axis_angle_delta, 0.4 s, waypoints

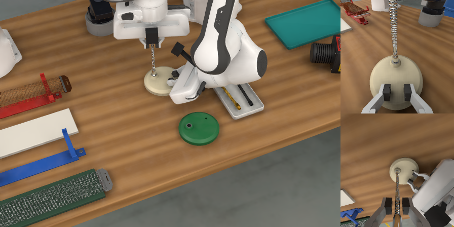R 285 86 145, 0 0 -100, 25 97 0, 16. L 321 136 31, -56 -67 -49, -77 64 0, 22. Camera 1402 -206 1188, -63 19 -76, 31 95 -2

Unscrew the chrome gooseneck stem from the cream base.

right position: 0.0 0.1 0.0; rotation: 0.00 0.00 -1.00 16.1; gripper: 0.0
left position: -0.1 0.0 -0.4; rotation: 0.99 -0.12 0.05 0.3
